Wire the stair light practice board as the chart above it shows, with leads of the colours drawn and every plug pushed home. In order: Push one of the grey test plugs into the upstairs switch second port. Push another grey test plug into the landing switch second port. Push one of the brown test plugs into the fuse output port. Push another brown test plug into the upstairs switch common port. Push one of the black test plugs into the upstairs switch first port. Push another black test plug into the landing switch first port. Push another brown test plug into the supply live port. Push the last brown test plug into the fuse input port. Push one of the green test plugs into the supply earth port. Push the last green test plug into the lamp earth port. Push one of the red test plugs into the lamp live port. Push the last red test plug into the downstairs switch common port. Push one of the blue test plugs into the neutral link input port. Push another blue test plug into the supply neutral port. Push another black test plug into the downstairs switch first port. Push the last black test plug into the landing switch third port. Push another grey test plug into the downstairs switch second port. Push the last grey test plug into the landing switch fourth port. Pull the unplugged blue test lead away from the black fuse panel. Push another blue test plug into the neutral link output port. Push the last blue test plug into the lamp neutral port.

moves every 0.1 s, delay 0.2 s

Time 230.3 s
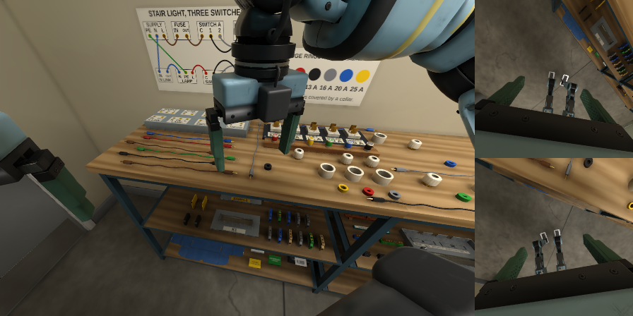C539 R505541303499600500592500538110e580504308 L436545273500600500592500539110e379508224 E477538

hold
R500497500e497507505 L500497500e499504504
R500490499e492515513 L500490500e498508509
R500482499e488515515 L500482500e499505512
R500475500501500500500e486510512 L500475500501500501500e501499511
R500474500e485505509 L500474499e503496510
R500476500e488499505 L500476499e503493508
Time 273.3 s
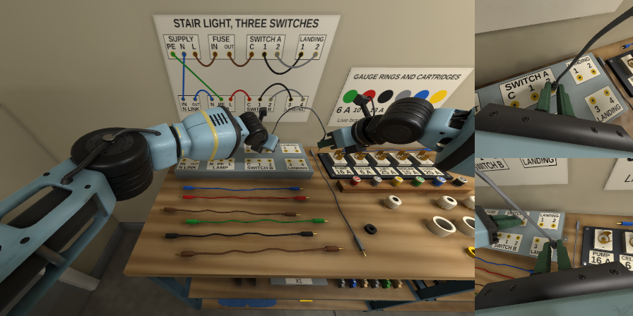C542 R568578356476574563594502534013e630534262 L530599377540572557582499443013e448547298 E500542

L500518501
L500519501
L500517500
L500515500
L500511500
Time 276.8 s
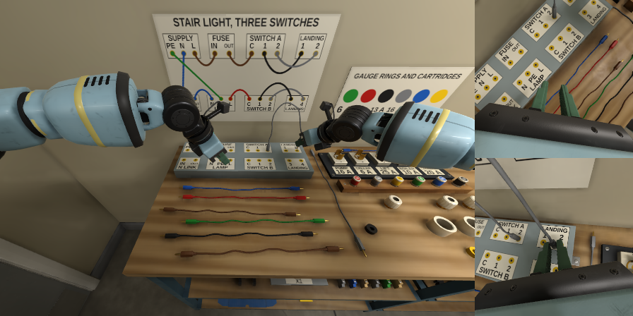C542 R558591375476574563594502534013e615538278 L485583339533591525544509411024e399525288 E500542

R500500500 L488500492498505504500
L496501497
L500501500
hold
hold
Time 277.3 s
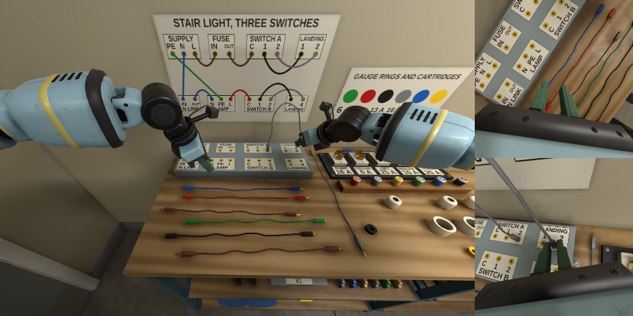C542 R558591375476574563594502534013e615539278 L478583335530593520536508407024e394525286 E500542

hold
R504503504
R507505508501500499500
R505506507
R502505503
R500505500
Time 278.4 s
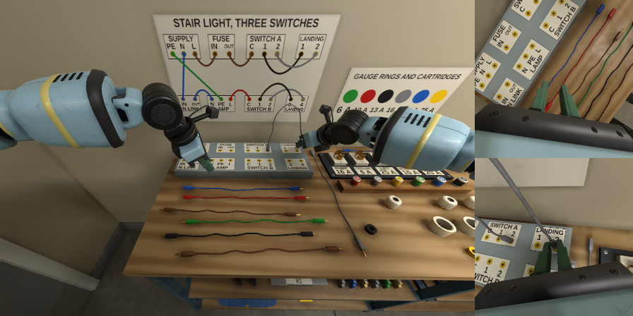C542 R560595377476574563594501534013e615541279 L478583335530593520536508407024e394525286 E500542

R500504500
hold
hold
R500508500
R500513500
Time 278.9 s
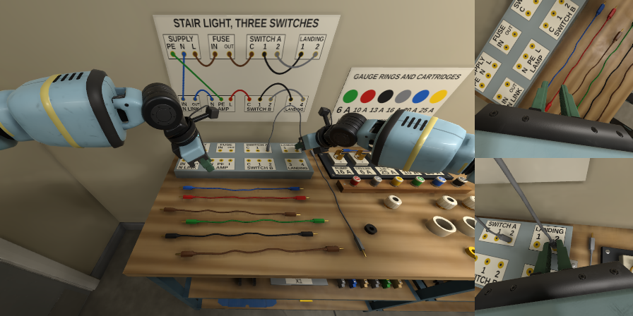C542 R560596377476573564594501534013e615542279 L478583335530593520536508407024e395525286 E500542

R500515500
R501516500
R501518500
R501517500
R501516500
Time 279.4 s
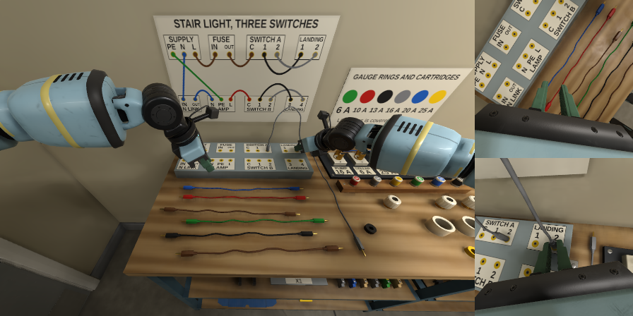C542 R560599378476572565594501534013e615544279 L478584335530593520536508407024e395525287 E500542

R501515500
R501511500
R500507500
R500503500
R500500500
R500499500e497495503
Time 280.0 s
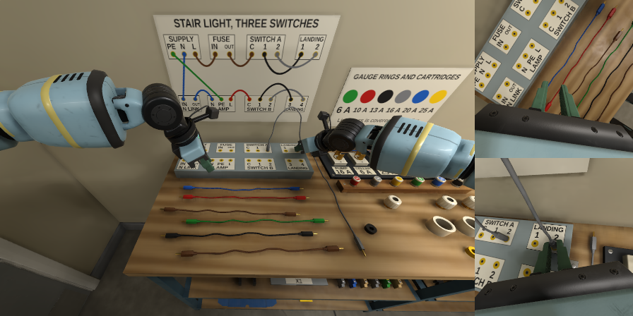C542 R560599377476572565594501534013e615544279 L478584335530593520536508407024e395525286 E500542

hold
hold
R500499500499500500510
R501499500499500500507
hold
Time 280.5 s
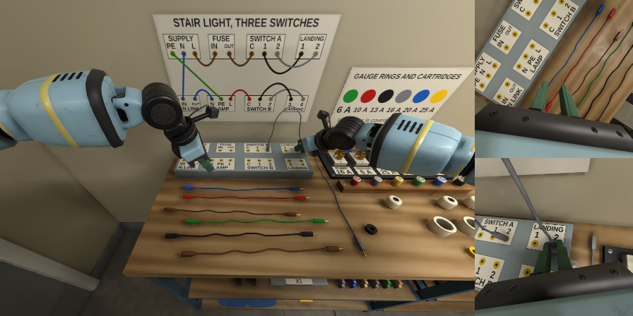C542 R560599377476574563594501534013e614542279 L478583335530593520536508407024e394525286 E500542

R500501500500500500500
R500500500
R501498498 L499501499499501502500
R502494495 L497502497499502504500
R504489490 L495503494498502508500
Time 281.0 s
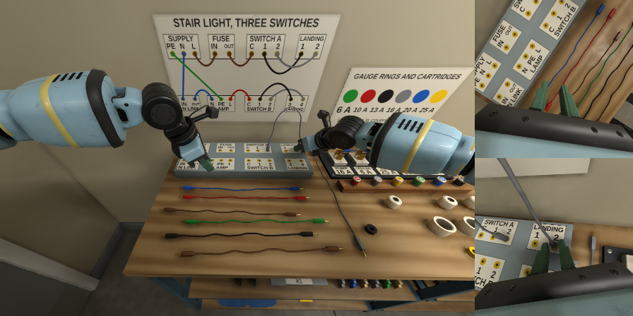C542 R560598377476574563594501534020e615542279 L478584335529594519536508407024e395525286 E500542

R505483486500500500504 L493504492498503511500
R506477482500499500500 L491504491497504514500
R505474478499498499500 L489505489496504517500
R503477475498495498500 L488505489496504518500
R500482474497492496500e511488486 L488505489496505518500e520489505
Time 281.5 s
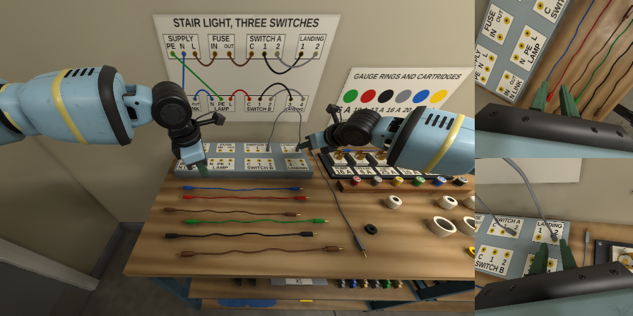C542 R563589369476574563594501535024e621538273 L474586331509599513528511405024e400521288 E500542

R496490475496489495500e507490490 L489505489496505518500e521490505
R493497475495486493500e504492494 L489505489496504518500e521491505
R491502474494484492500 L488505489495504517500e521493505
R490502474494484492500 L488503489495505517500
R490504474494484492500 L489504489496505518500
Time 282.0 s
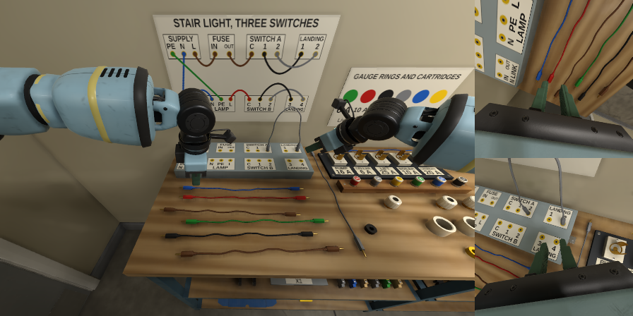C542 R560584355472581551584494555024e625533268 L467588325477597506516510402024e411517291 E500542

R490503474494484493500 L489503490496505518500
R491503474494484493500 L489503490496505518500
R491503475495484492500 L489503490496504517500
R491502475495484492500 L489503489496504517500
R491502474494484492500 L490504490496504517500
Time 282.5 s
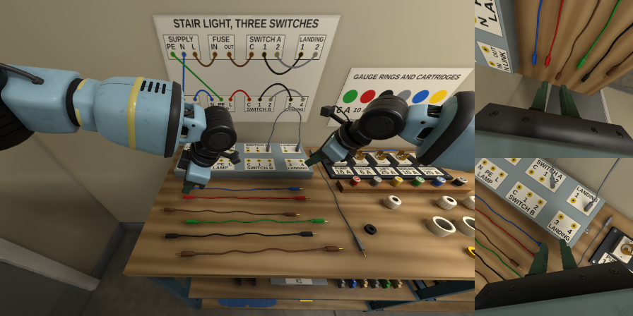C542 R555586341472590534562491578024e625532268 L461590319447585503504506400024e422516293 E500542

R492503474494485492500e495492504 L491509491496504515500e522505504
R492503474494484492500 L493515493497503512500e518508504
R492502474494484492500 L495519496498502508500e514511504
R491502474494484492500 L497521498499502505500
R492502475495484492500 L499519499
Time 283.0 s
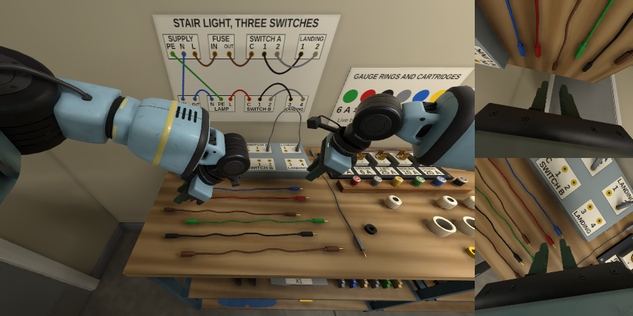C542 R550586327478596516536492593024e622529270 L457596315428570502497500400024e432519295 E500542

R492502476495485492500 L500513499
R493502478495487493500e490493508 L500507500
R494502481495488494500e491493507 L500503500
R496501486497491496500
R498502491498495498500
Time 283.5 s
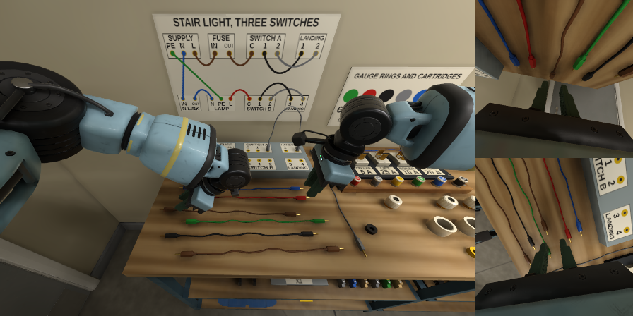C542 R546588315489599503509498600024e618526273 L457602315427568503496500400024e433523296 E500542

R499500496499498499500
R500500499
hold
hold
L496503501500500500496
L490508501
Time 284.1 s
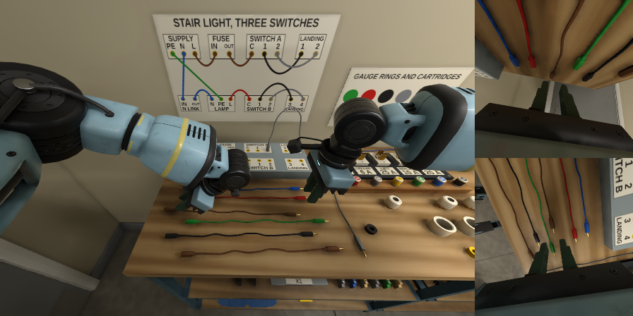C542 R546588312491600501504500600024e617526274 L457602314427568503496500400024e433523296 E500542

L483514502
L479517503
L480517502
L483514502
L488510501
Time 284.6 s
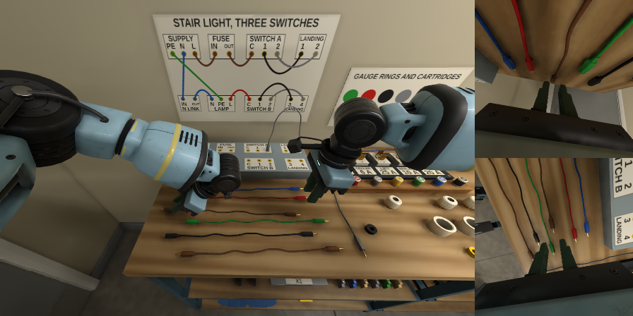C542 R546588312491600501504500600024e617526274 L449608315427568503496500400020e428527297 E500542

L493507500
hold
hold
L500500500500501500481
hold
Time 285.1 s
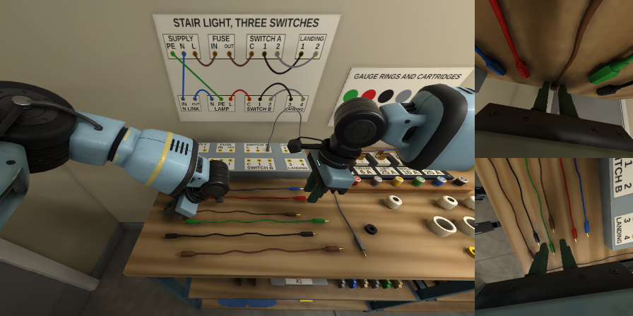C542 R546588312491600501504500600024e617526274 L445612316427568503496500400020e425528297 E500542

hold
hold
hold
L500497501
L500495500
R499500500500500498500 L501492500500500497500
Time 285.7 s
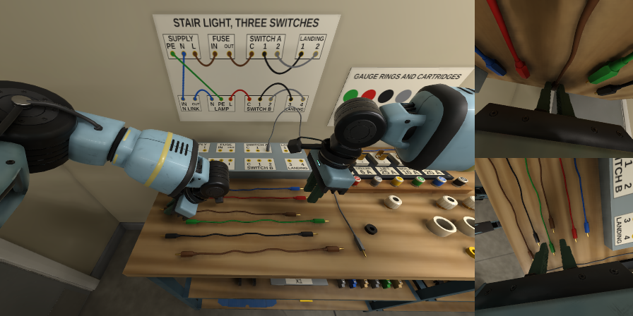C542 R546588312491600501504500600024e617526274 L445612316427568503495500400013e425528297 E500542

R497501500500500496500 L502491500500500495500
R495502500500499492500 L502490500500500491500
R493503500500500489500 L503491500499500488500e479489494
R491503500499500486500 L504493500499499484500
R490504501499500484500 L505494500499499482500
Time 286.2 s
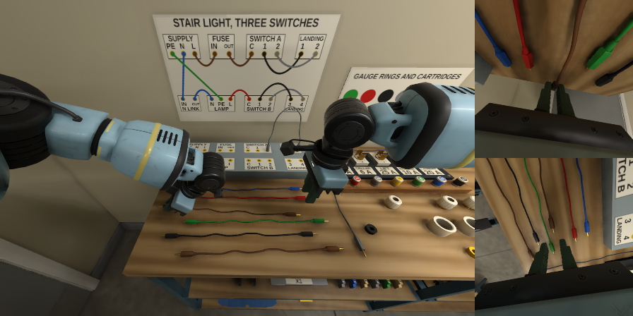C542 R544589312502600500504500600024e611524279 L446607316436577503495500400013e418524295 E500542

R489505501499500483500 L505496499499500482500
R489503500500500482500 L505495500500500482500
R489503500500500482500 L506495500500500482500e469499487
R489503500500500482500e456494515 L506494500499500482500e470499486
R489503500499500482500e455495513 L506494499499500482500e471502485
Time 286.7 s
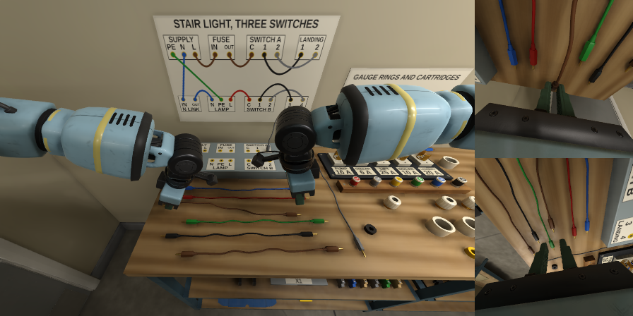C542 R538591312533594499504500600024e591520289 L449604316465594502496501400013e402522289 E500542

R489501501499500483500 L506493500499500482500e471504485
R489503500499500483500 L505495500499500484500e476506487
R489504500500500483500e455499505 L504496500499500487500
R490508500500499485500e456501503 L503497500500500490500
R491510501500499487500e462503501 L502497500500500494500
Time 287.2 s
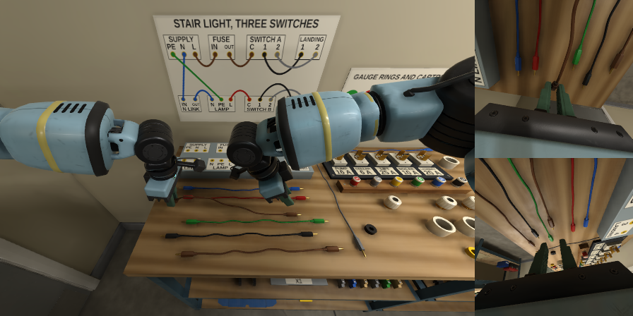C542 R532593312562579497504500600024e566519295 L451601316494600500496500400013e388524282 E500542

R494514500499500491500 L501499500500500497500
R496516500499500494500 L501500500
R499516500500500497500
R499512500
R500506500
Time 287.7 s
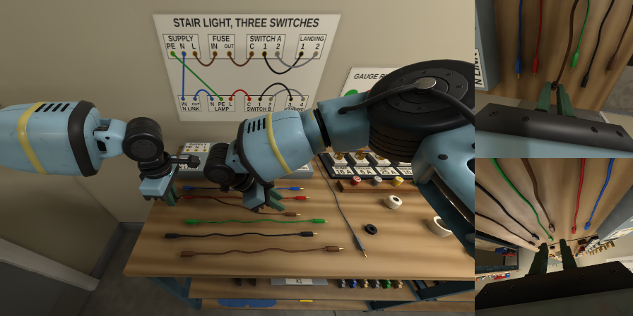C542 R529600312573568497504500600024e553524296 L452601316500600500496500400013e386525280 E500542

hold
hold
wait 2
R503504500500500500496
R508509499
R514515499
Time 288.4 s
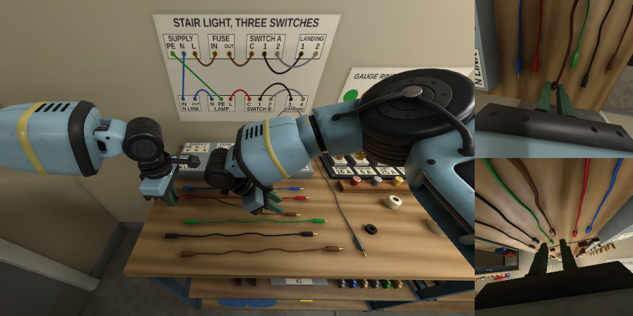C542 R529601312573568497504500600024e553525296 L452601316500600500496500400013e386525280 E500542

R518518499500499500500
R517518499
R514514499
R510510499
R507506499
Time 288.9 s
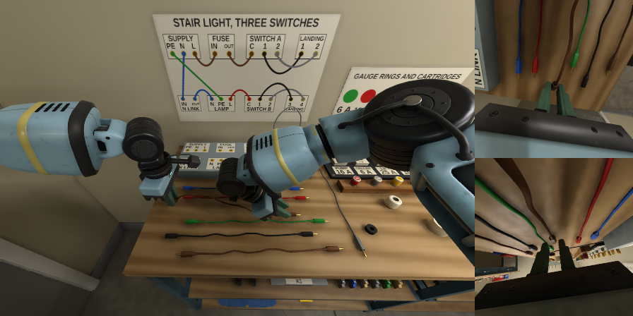C542 R537609312573568498503500600020e559529297 L452601316500600500496500400013e386525280 E500542

R503503500e500499500
Re497499500
R501501501500500500481
hold
hold
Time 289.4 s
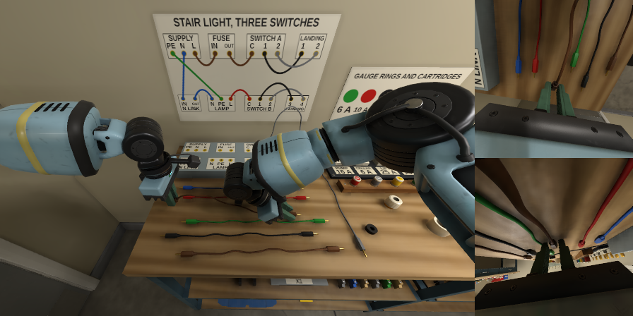C542 R539611312573568498503500600020e559529297 L452600315500600500496500400013e386525280 E500542

R501501500
R500499500
R500496500
R499491500
R497485500
R496484500
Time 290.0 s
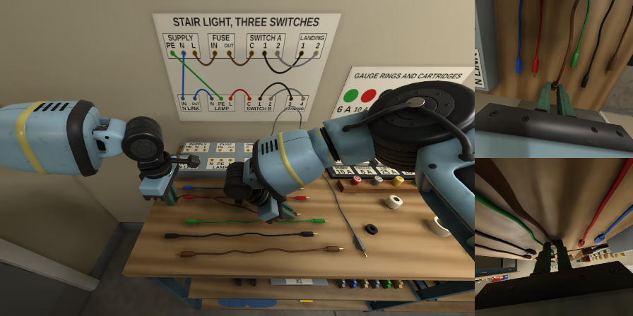C542 R539610312573568498503500600013e560527297 L452600315500600500496500400013e386525280 E500542

R497487500
R499493500
hold
hold
hold
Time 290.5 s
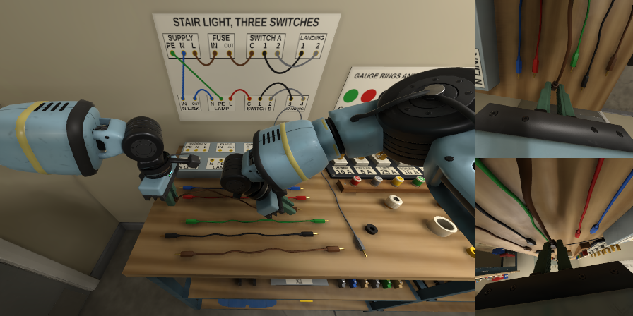C542 R538604312573568498503500600013e560524296 L452600315500600500496500400013e386525280 E500542

R499497501500501501500 L502497501500499500500
R498493502501501502500 L504493503501498499500
R497490504503503504500 L507491507502496497500
R497490506505505507500 L510491510502493496500
R497491510507507509500e514490497 L513491514503489494500
R497492512508508511500e515488496 L515491518505487493500
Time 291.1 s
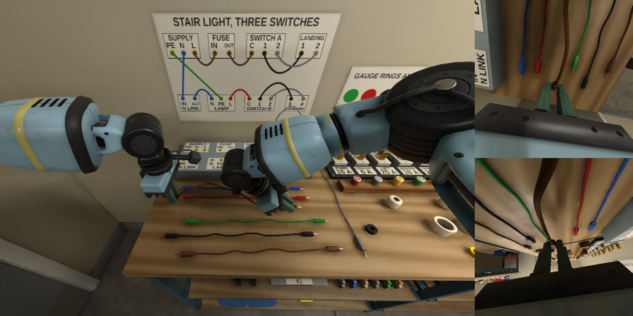C542 R537601313570571498506497600013e563522296 L454597318503600502500502400013e387524281 E500542

R497493514509509513500 L515493520506486492500
R497495514509509514500 L516494520505486492500
R498495514509509513500 L516494521505485492500
R498494514509509513500 L516494522506485492500
R498494514510509513500 L516495521506485492500e507498504
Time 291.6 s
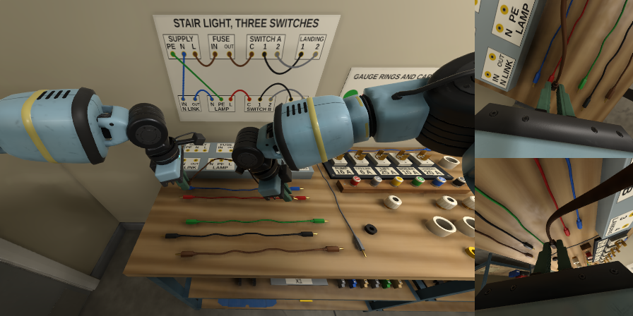C542 R536598320552585501524485596013e573518294 L462594328514598512526509404013e389525283 E500542

R497493515510509513500 L516494521506485492500
R497493514509509513500 L515493522506485492500
R497494515509509514500 L515494522505485491500
R497493515509509514500 L515494522505485491500
R498493515509509513500e518497493 L515493521506486492500
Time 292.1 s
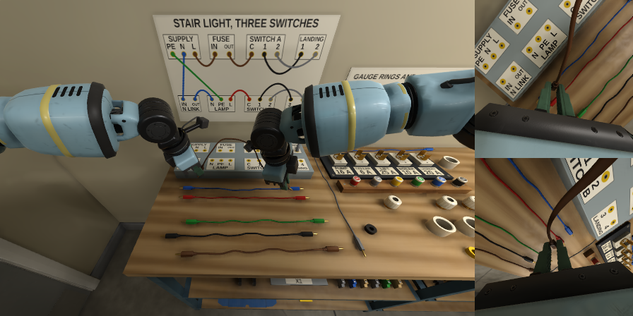C542 R534594328531595509544477587013e584517291 L471591339523593528553512416013e393525285 E500542

R497492515510509513500 L515493521506486492500
R497492515510510513500 L515494521506485492500
R498493515509510514500 L514494522506485492500e514499507
R498493515509509514500 L514493522506485492500e514498507
R498492516509509513500 L514493522505485492500e515501508
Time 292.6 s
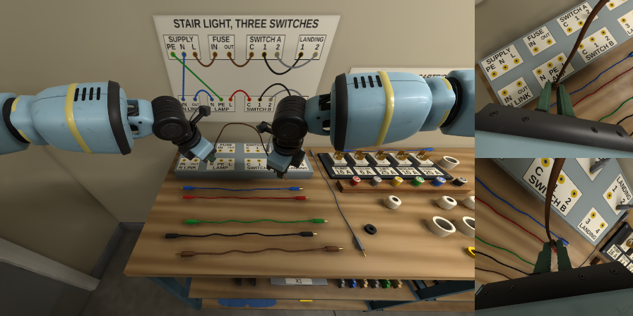C542 R533590336510597523564476573013e594517287 L479587351527586544575509435013e399525289 E500542

R497491516509509513500 L514494522505485492500e516502508
R498492515509509513500 L513498521505487493500
R498491515510509513500 L512499522505489494500
R498491516510509513500e511501494 L511503522504491495500
R498491516509509513500e510503495 L510509522503493496500
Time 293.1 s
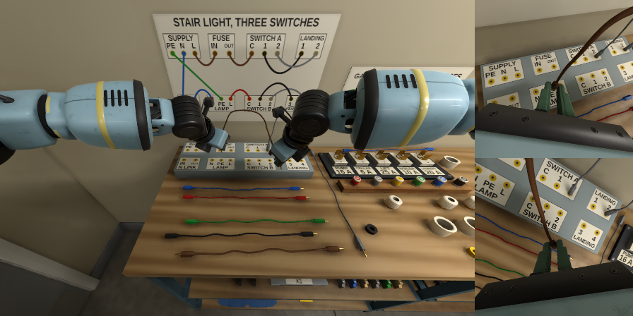C542 R532585344491592539581483557013e602519284 L486584362525577558590503457013e408526292 E500542

R498490516509509514500e511506495 L509514521
R499492515509509513500 L508517520500498499500
R499492514509508512500 L506514517
R500493512507507510500 L504512512
R500495508505505507500 L503508508
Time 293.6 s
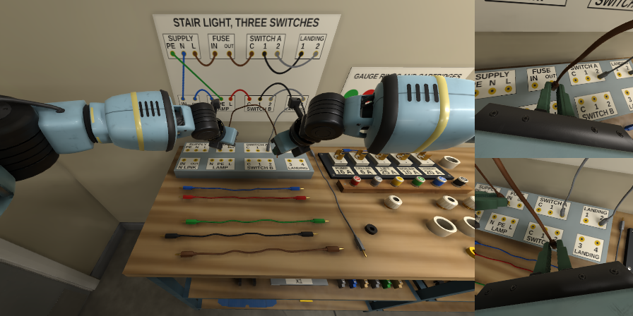C542 R531580353479580557591496540013e607522281 L491590374523574563594499466013e417533296 E500542

R499496505503503504500 L502505505
R499498502502501502500
hold
hold
hold
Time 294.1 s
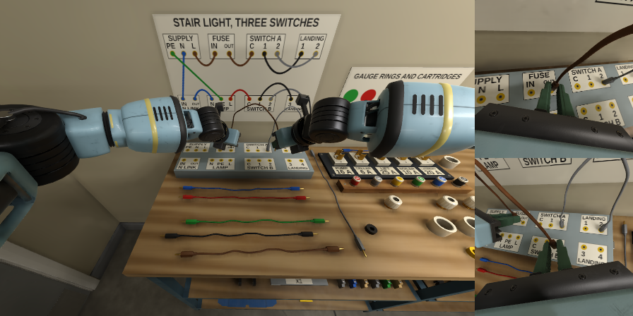C542 R531578356475573564594502534013e609524281 L493594377523574563594499466013e419535297 E500542

hold
L499502500501500500500
L498504501
L499506501
L500505500
L500506500
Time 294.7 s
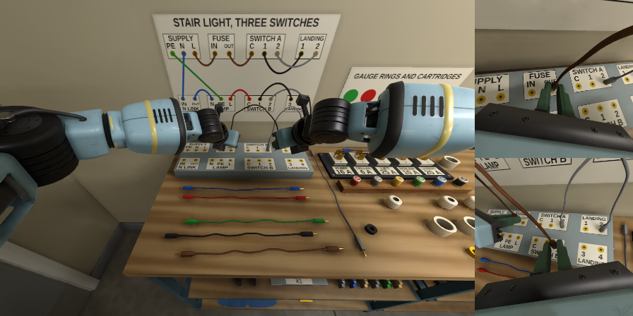C542 R531578356475573564594502534013e609524281 L492595377523573564594500466013e419536297 E500542

L500506500
L500506500
L500505500
hold
hold
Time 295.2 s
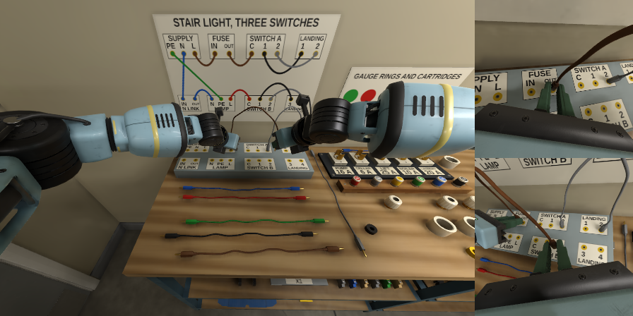C542 R531578356475573564594502534013e609524281 L492598377524573564594500466013e419538297 E500542

L500508500e502500500
L500513500
L500515500
L499516500
L499518500
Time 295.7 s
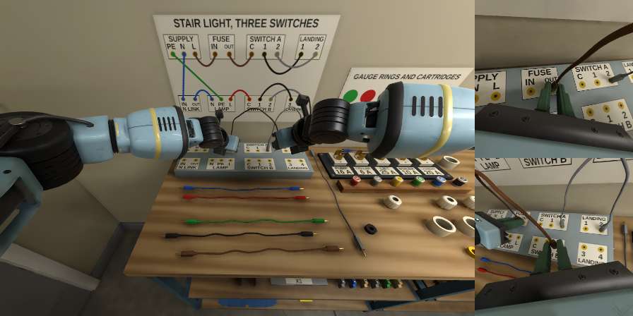C542 R531578356475573564594502534013e609524281 L492600378524572565594500466013e420539298 E500542

L499518500
L499516500498500501500
L499515500
L499511500
L500507500
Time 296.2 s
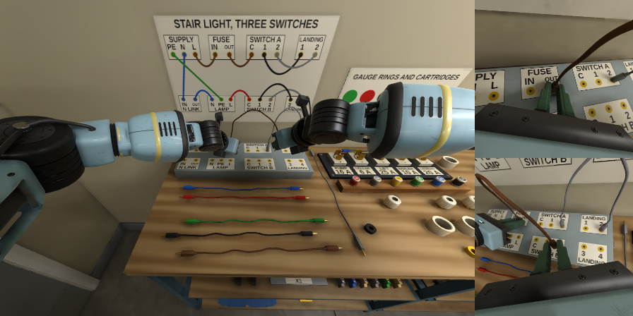C542 R531578356475573564594502534013e609524282 L492601378524571566594500466013e419540298 E500542

L500503500
L500500500
L500499500
hold
hold
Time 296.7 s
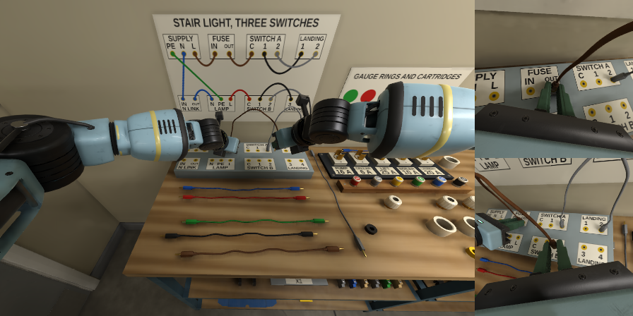C542 R531578356475573564594502534013e609524281 L492601377524573564594500466013e419539297 E500542

hold
L500499500500500500510
L500499500500500500507
L499500499
L499498498
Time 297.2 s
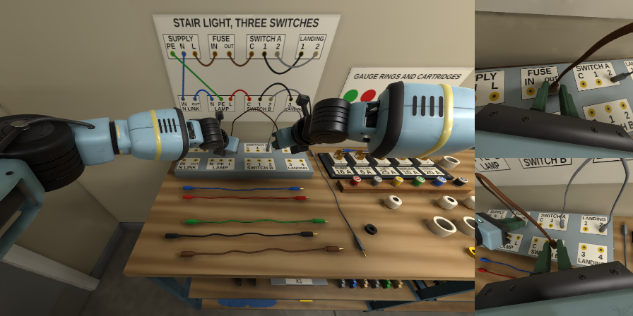C542 R531578356475573564594502534013e609524281 L492600377524573564594500466022e419539297 E500542

L498495495
L496488490
L495483486500500500504e488484496
R496501502 L493476481500501501500
R490502506 L491474476499502501500
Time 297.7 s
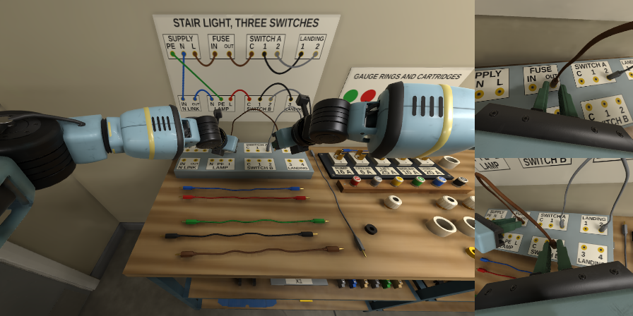C542 R531578356475573564594502534013e609524281 L491596373524573564594500466023e416535296 E500542

R482503510 L489476472498505502500
R476505514 L488481470496508504500
R472508518e470503518 L486489469495511506500e477483488
R471511522500501500500e467504518 L486495468495514507500e478487488
R475513523 L485499467494516508500e477491487
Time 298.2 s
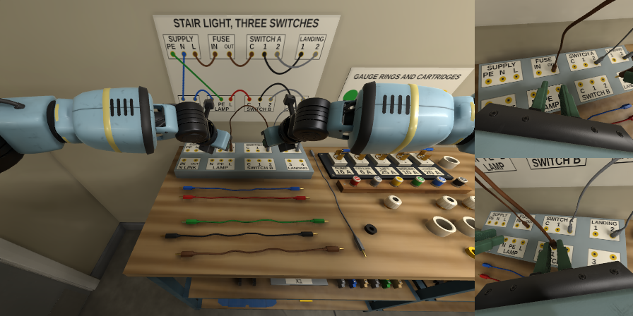C542 R521581362475573563594502534013e598525287 L485584358526577558589504455024e403526291 E500542

R481516522 L485500466494516508500e478493487
R487516521 L485499467494516508500e481491487
R492518518 L485501466494516508500e481494487
R495515515 L484500466494516508500e484495488
R495510512 L484499466494516508500e485495488
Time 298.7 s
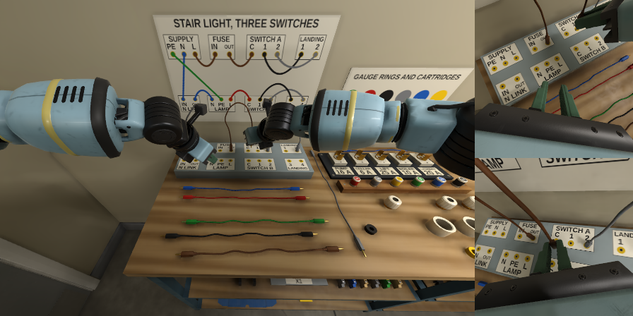C542 R511589374476573563594502534013e585531294 L476584340529586542571510430024e392521284 E500542

R497507507 L484499467494516508500e485496488
R499504503 L484500467494516508500e487497489
L487500473495513506500e490497491
R500501500 L491500481496509505500
L495500490497505503500
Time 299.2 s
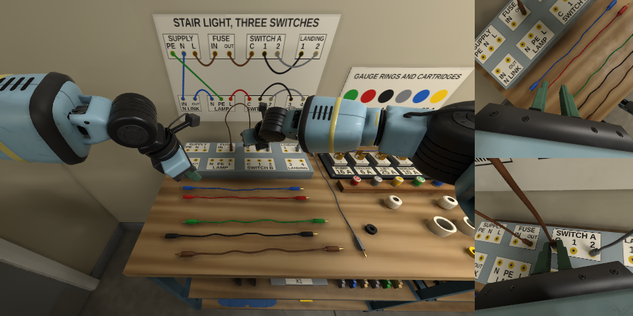C542 R510592377475573564594502534013e581533295 L468583323526593525547510413024e384519277 E500542

hold
hold
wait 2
R500501501
R500503502499500500500
R500505502
